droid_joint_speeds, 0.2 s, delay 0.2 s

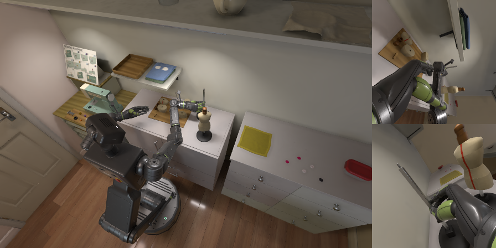R joints 61 -4 -35 47 -56 -99 150, 697 -244 166, 81 -51 -29, -48 -86 18, 1, tips 16 42 122, 23 62 128, 3 56 125, -12 47 120, -27 70 110. L joints 10 23 3 142 60 -64 104, 405 95 245, 18 -97 16, -92 -11 38, 96, tips 15 12 123, 21 -106 124, 4 -106 125, -13 -107 122, -28 -104 102. Torso joints 380. Base. Camera -188 -580 1147, 53 30 -80, 41 -91 -7

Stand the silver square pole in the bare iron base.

[0.02, 0.04, -0.16, -0.06, 0.15, -0.03, 0.10, 1.00, 0.000, 0.000, 0.000, 0.000, 0.000, 0.000, 0.000, 0.000, 0.000, 0.000, 0.000, 0.000, 0.000, 0.000, 0.000, -0.01, 0.00, 0.00, 0.00, 0.00, 0.01, -0.01, 0.00, 0.000, 0.000, 0.000, 0.000, 0.000, 0.000, 0.000, 0.000, 0.000, 0.000, 0.000, 0.000, 0.000, 0.000, 0.000, 0.003, 0.000, 0.000, 0.00]
